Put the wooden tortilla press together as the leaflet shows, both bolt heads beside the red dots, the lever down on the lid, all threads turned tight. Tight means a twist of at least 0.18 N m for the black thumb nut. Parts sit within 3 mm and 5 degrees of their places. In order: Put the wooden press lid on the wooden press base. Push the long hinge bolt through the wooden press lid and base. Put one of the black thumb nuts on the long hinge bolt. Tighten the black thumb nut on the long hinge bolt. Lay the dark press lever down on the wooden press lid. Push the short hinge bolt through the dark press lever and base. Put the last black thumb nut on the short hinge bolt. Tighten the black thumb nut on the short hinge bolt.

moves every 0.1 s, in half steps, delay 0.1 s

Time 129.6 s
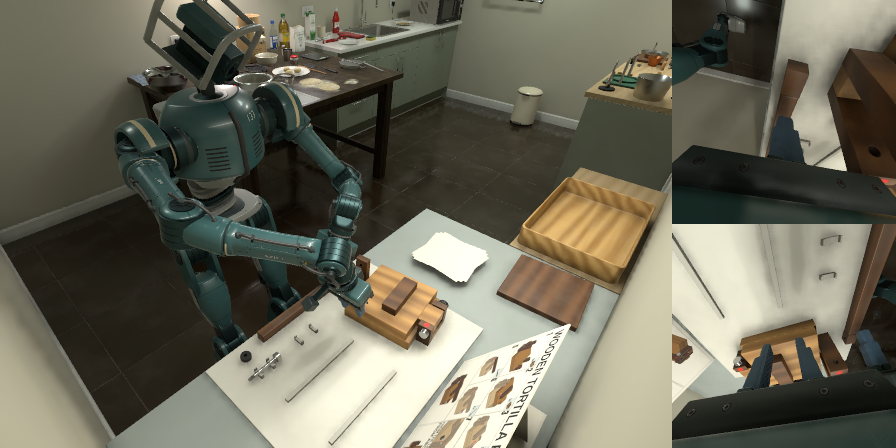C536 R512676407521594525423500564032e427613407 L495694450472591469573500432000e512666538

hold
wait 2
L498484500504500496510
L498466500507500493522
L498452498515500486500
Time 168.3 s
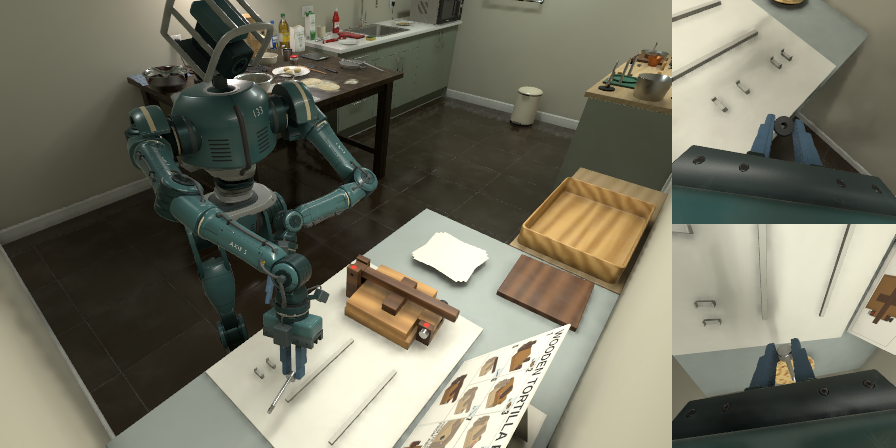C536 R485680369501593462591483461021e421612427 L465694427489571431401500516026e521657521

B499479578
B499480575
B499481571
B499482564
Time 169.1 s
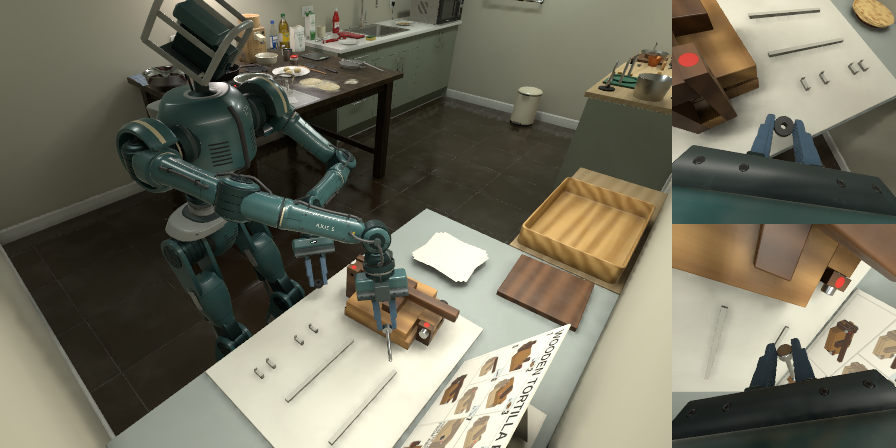C536 R533680399516593466598483500021e451612427 L492694445517571432403500476026e506657553

B499496515
hold
hold
hold
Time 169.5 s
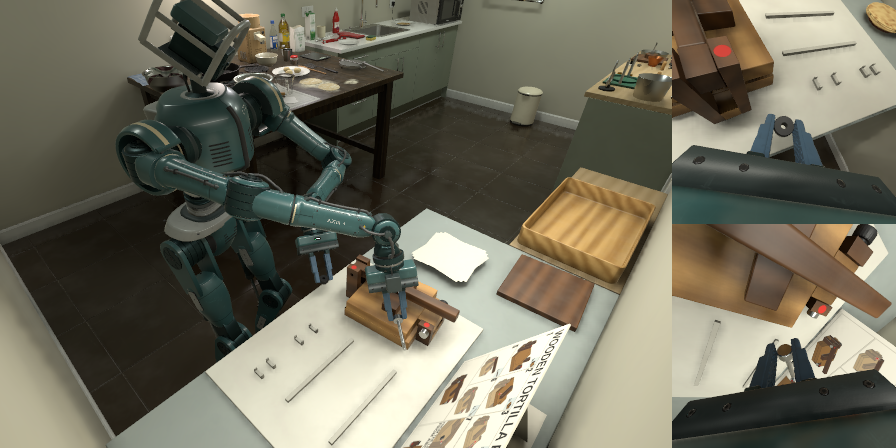C536 R538680404518592467598483506021e455612428 L495694448521571433404500471026e503657557

hold
R496500502500494502500 L511500509504494502500
R490498503498486504500 L522500518508488503500
R485498506499476506500 L538500530515480504500
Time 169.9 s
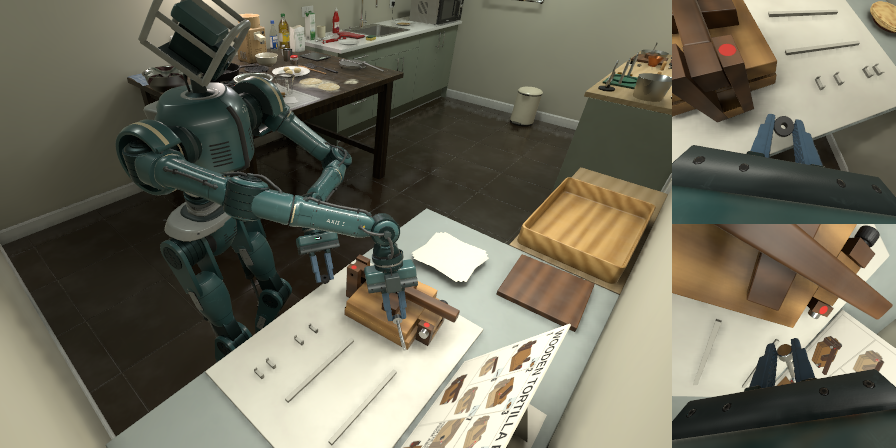C536 R537680405518593467598484509021e454612427 L496694449522573435405500468026e503656557

R481498506499468506500 L549502541519474508500
R479498508499464508500 L554504546519472510500
R479498508497462508500 L550504549519472510500
R479498508497464508500 L544502549519470512500
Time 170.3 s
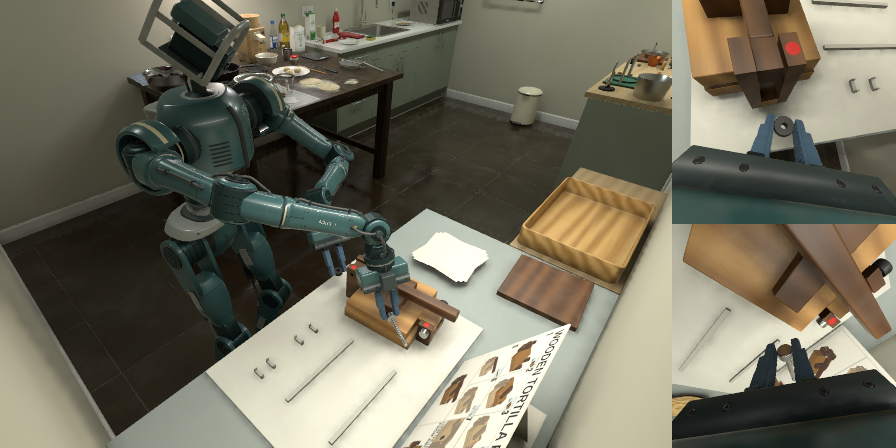C536 R533680406521593470594489532021e449609420 L506694458528582449413499451026e505654559

R477498509497464508500 L540502550520470514500
R479498508497464508500e480480480 L536502548520470514500
R479496508495462509500e482480482 L532500547520470514500
R479496508495462509500 L525498545518470516500
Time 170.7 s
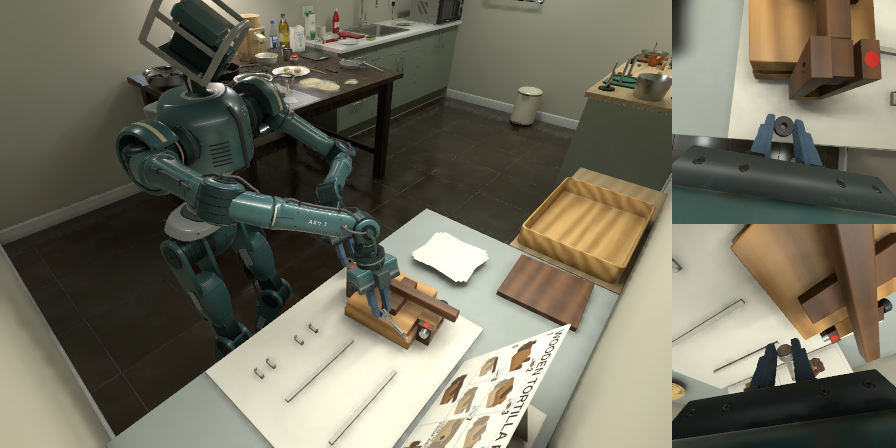C536 R529679408523594474582496557021e445605415 L514695469529590468426499433026e506652560

R477498509495464507500 L521498544516470516500
R479498506493464507500 L517496542514470517500
R479498506493464507500 L512496539514472519500
R479498508493464507500 L508494537512472519500
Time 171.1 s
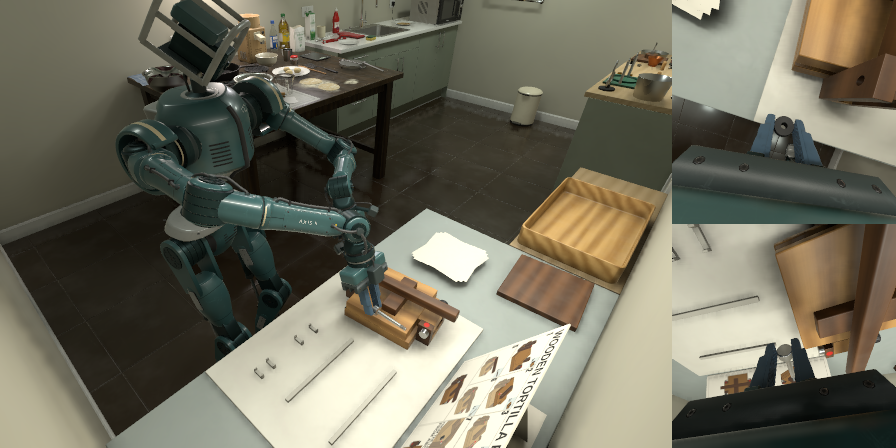C536 R524679409525594476563503577021e440603410 L518694478522596484443499418026e507650561

R479498508493464505500 L506494534512470519500
R479498508492464503500 L503492530510470521500
R479498506492464503500e478488484 L499490524510470521500
R479498506493464505500e476484487 L496490521508470521500
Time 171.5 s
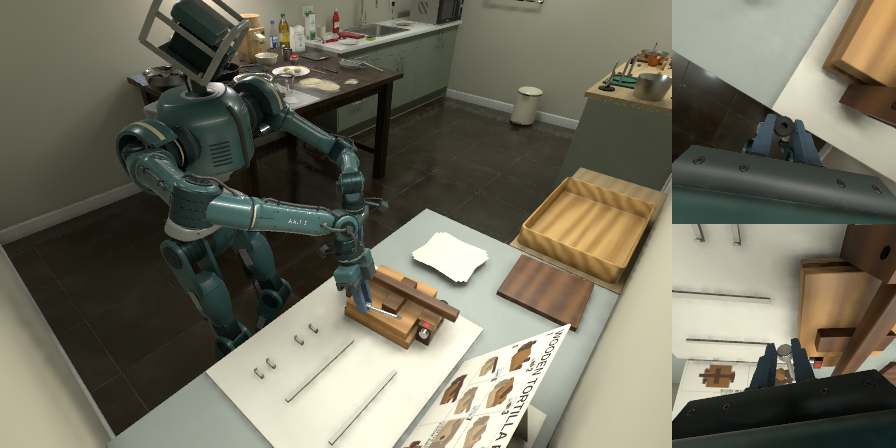C536 R519678411528593478540510591021e435602406 L519692485509599495463499407026e508650561

R479496508490464503500 L496488517506472521500e508486499
R479498508490464503500 L495486513507472523500e514474500
R479498508492462503500 L495484509505470524500e514472500
R479498506492462501500 L492484503502470522500e512478501
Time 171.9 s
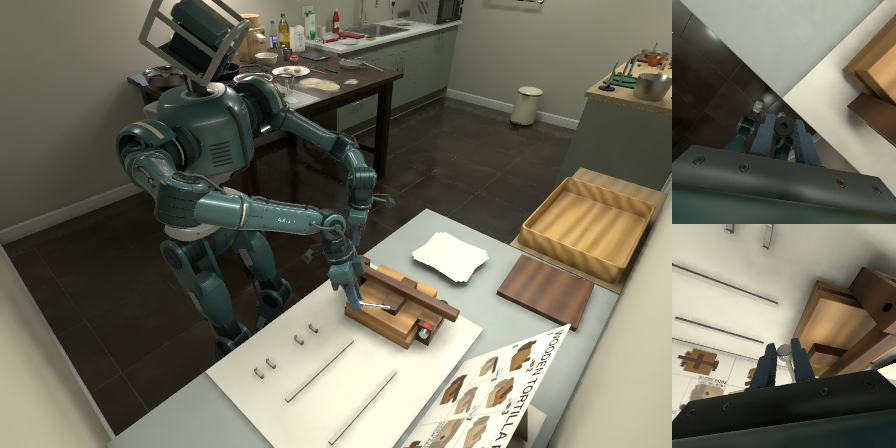C536 R514678413531593480514517598021e431599403 L518690488493600501484500401026e509647561

R479496508490464499500 L494482499502472522500e508484497
R479498508490464499500 L493480493501472524500e508482497
R481496508492464499500 L495478489499470524500e508482497
R479498508492464499500 L496478484499470522500
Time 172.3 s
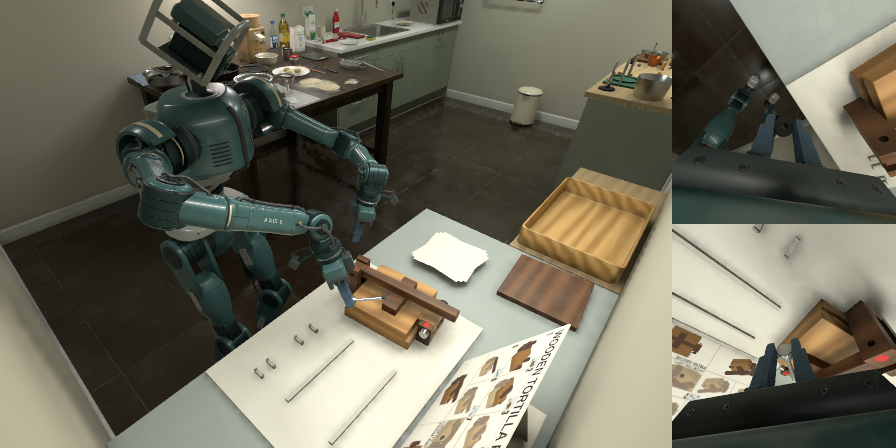C536 R510678415537591483487524596021e425597400 L517686487477597498506500400026e511643560

R479498508492464497500 L498476480497470523500
R479498508492464497500 L501476476495472523500
R481498510492464497500 L505476471494472521500
R481496510492462497500 L506474467492470521500
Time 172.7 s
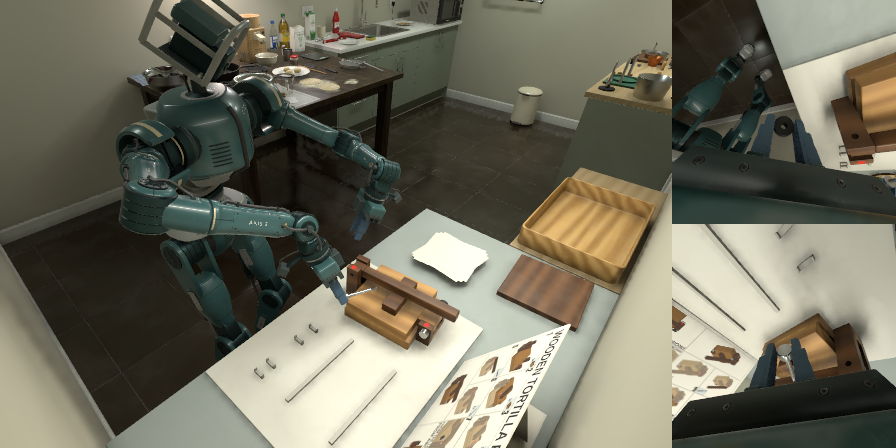C536 R505677417544589489459531586021e417597396 L517680482461591487531500405026e512642558

R479496508491462495500e469494489 L508472465492470521500
R479498508493464495500 L514472462490470521500
R479498510493464495500e466510488 L518470460488470519500
R479498510493464495500e460522484 L521470457488470519500
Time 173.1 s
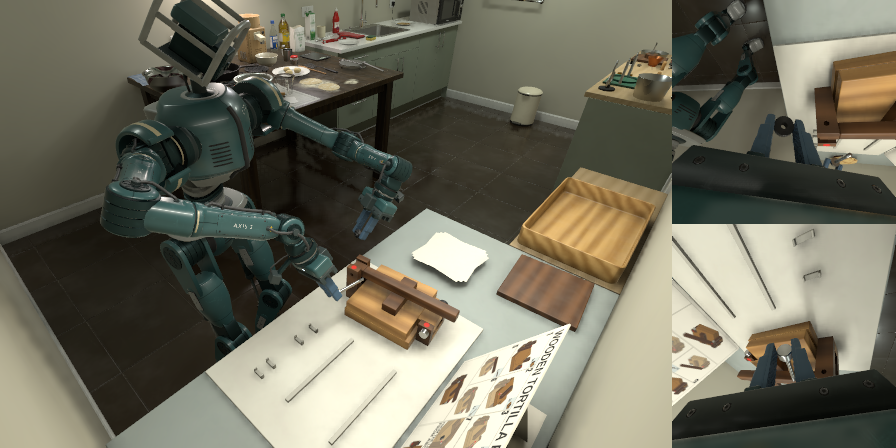C536 R501676419548587496441536572021e412597394 L520675475453584473549500413026e511642555

R479498510493466493500 L525468457488472517500
R485498508495472494500 L531466454486472518500
R491498505498482496500 L537466454484470518500
R496498502500490498500 L541468453484470516500
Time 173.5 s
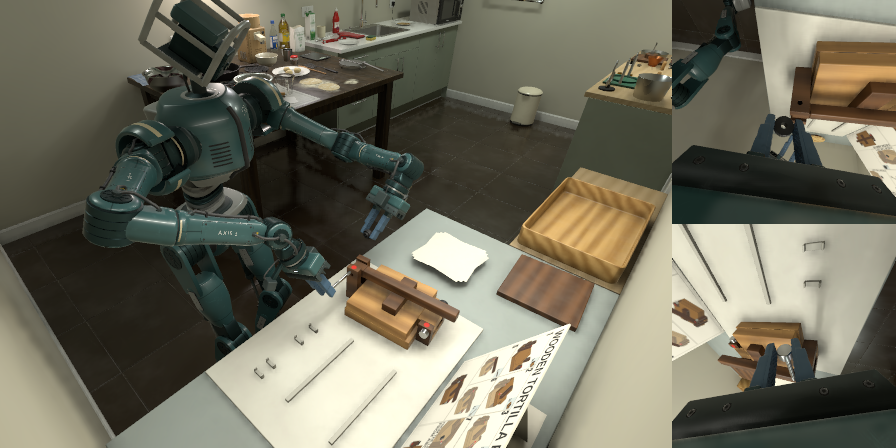C536 R497676420552585504427542554021e404600392 L527667464450572452569500428026e511640550

L543470455485472514500
R500500500500500500500 L536476464487478512500
L526484477491484507500
L513492488494490503500
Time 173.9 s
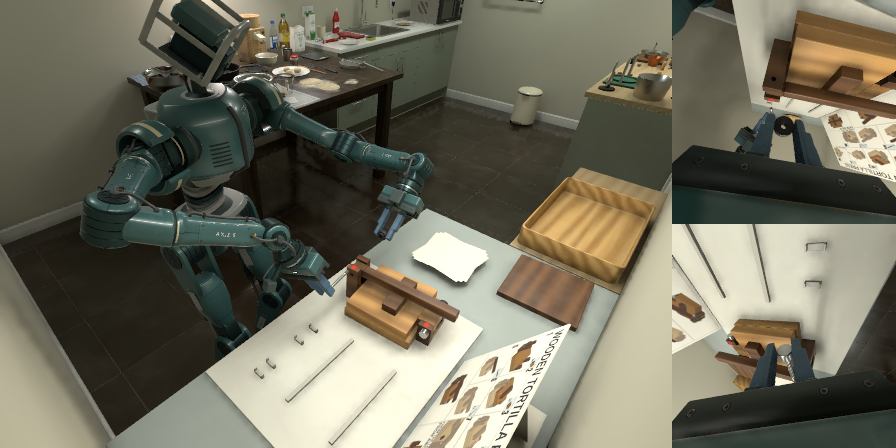C536 R497676420552585505427542553021e403600392 L534662457453564439579500439026e511638546

hold
L500502500500500500500
hold
hold
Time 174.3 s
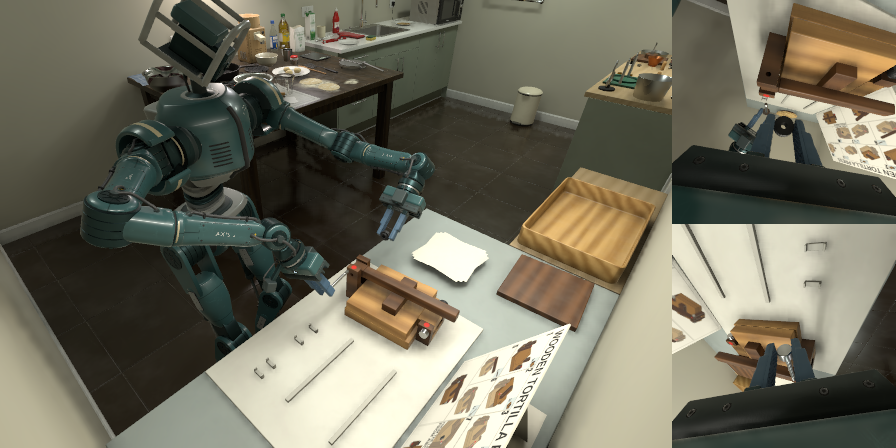C536 R497676421552585505427542553021e403600392 L535662456454562437581500441026e511638546

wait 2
R498508500
R498516500
R498522500
R500524502
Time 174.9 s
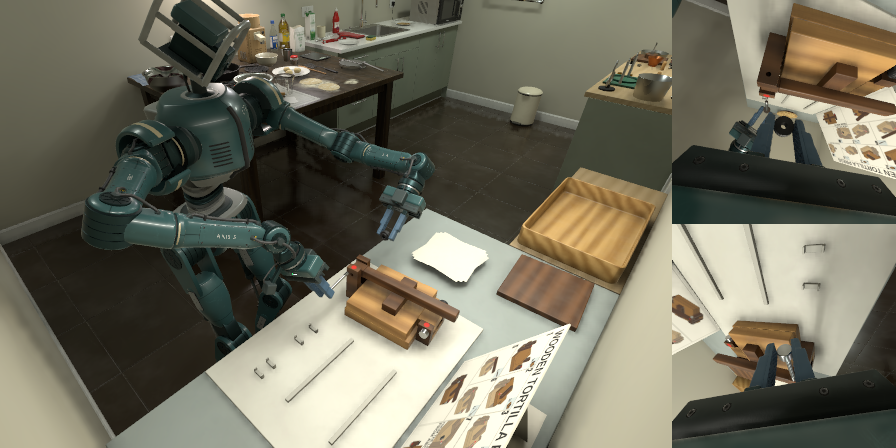C536 R496678421552585505427542553021e404601391 L535662456454562437581500441026e511638546

R500524502
R500520502
R505512507
R512504513
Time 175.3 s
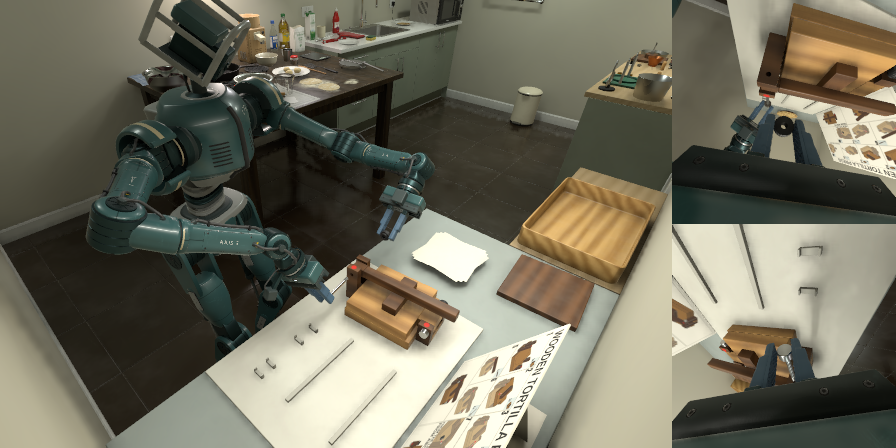C536 R496683421552585505426542553021e405603392 L535662456454562437581500441026e511638546

R512500513
R507500509
R503500506
R503500506
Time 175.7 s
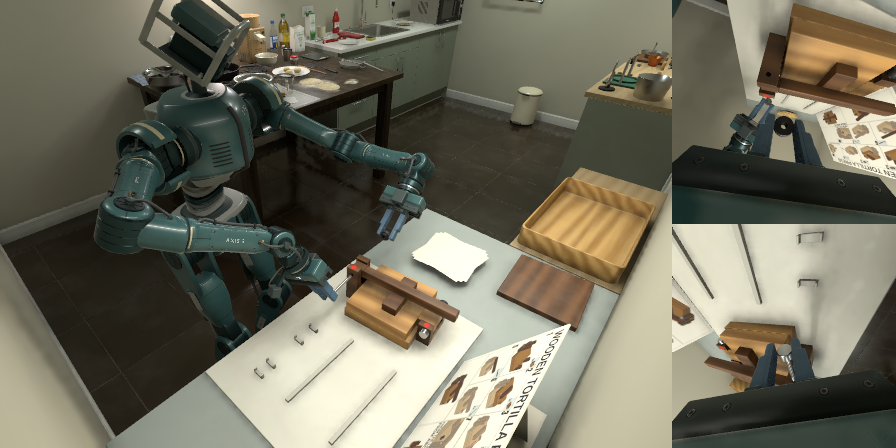C536 R499683424552585505427542553021e408604392 L535662456454562437581500441026e511638546

R503500506
R505500506
R505500506
R505500506
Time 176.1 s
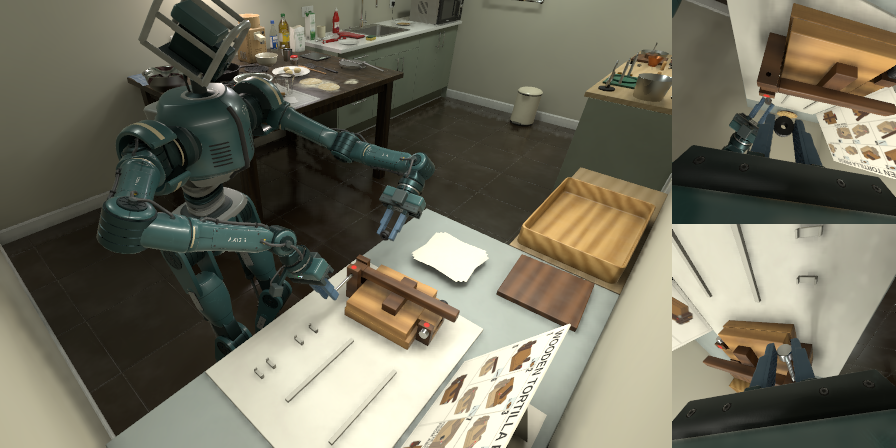C536 R499683425552585505427542553021e409604392 L535662456454562437581500441026e511638546

R505500506
R505498507
hold
hold
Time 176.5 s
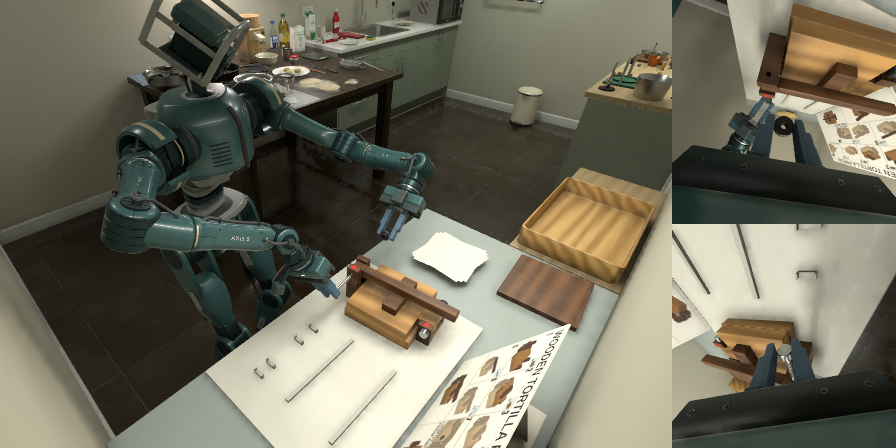C536 R500683426552585505426542553021e410604393 L535662456454562437581500441026e511638546

hold
R502498504
R505498507
R507500507
R505502506
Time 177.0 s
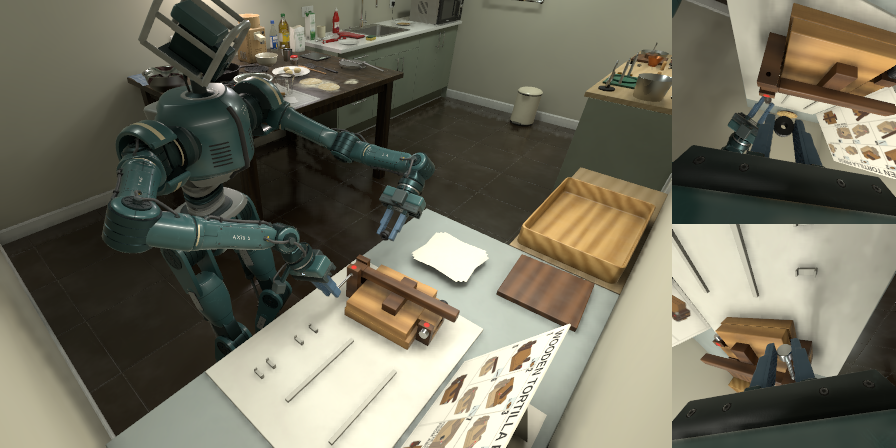C536 R501683427552585505427542553021e411604393 L535662456454562437581500441026e511638546

R504502504
R502500504
R502500504
R503500506
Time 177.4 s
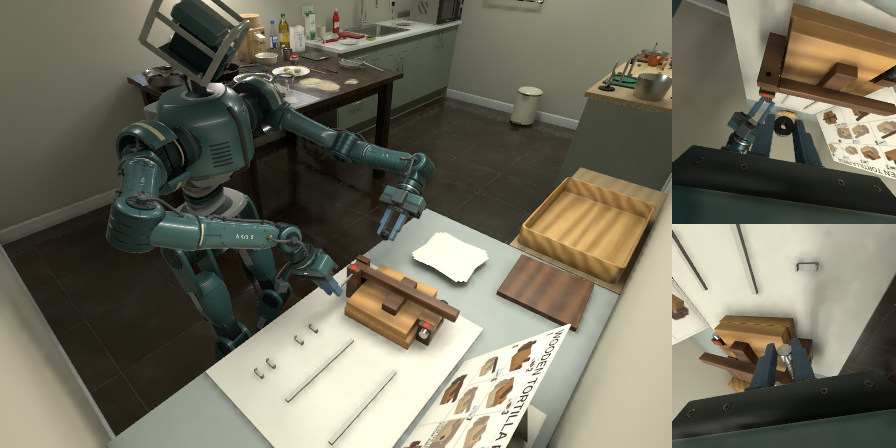C536 R502683428552585505427542553021e412604394 L535662456454562437581500441026e511638546

R503498506
R502498504
R502500502
hold
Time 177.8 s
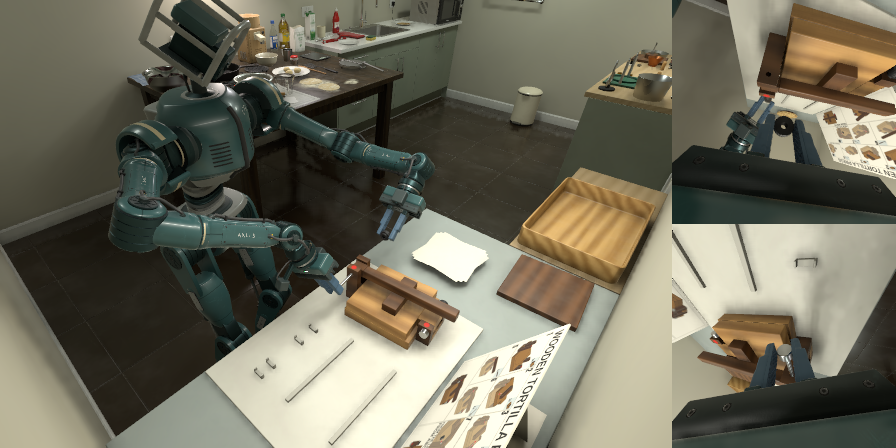C536 R502683429552585505426542553021e413604394 L535662456454562437581500441026e511638546

R500500502
hold
hold
R505500506
R507500509500500500500
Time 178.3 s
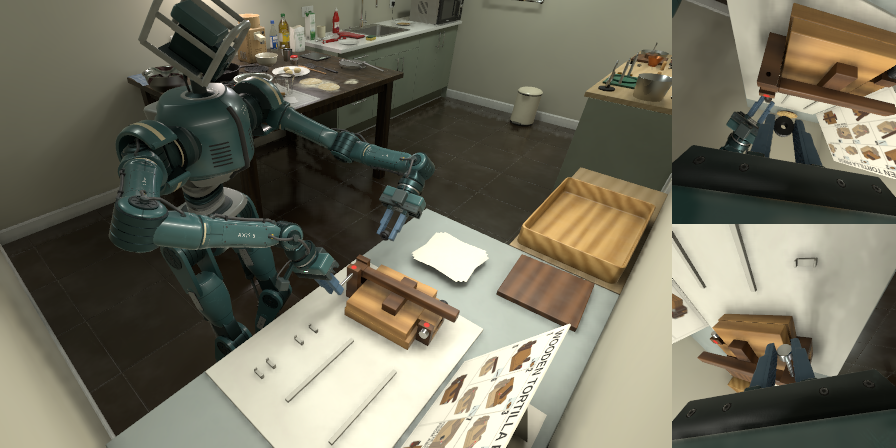C536 R502683429552585505427542553021e413604394 L535662456454562437581500441026e511638546

R507498511e515492506
R507498511e515494506
R507498509
R507500507500500500500
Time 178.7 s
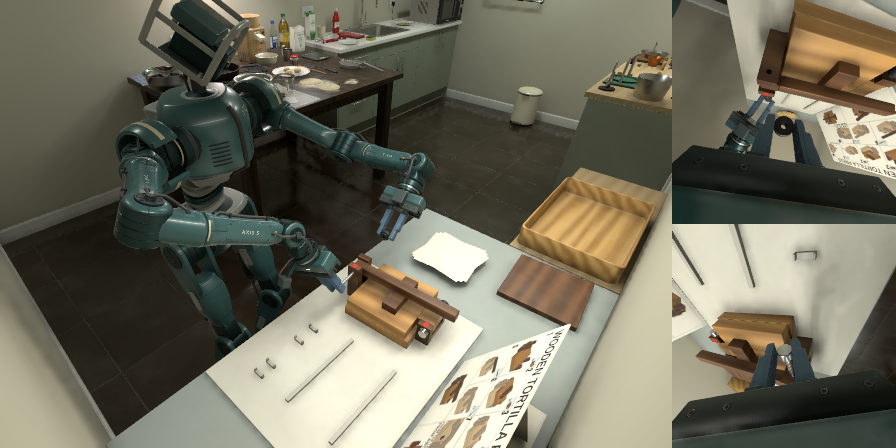C536 R504683431552585504427542553021e416603395 L535662456454562437581500441026e511638546

R507500505
R507500507
R505500507
R505500507
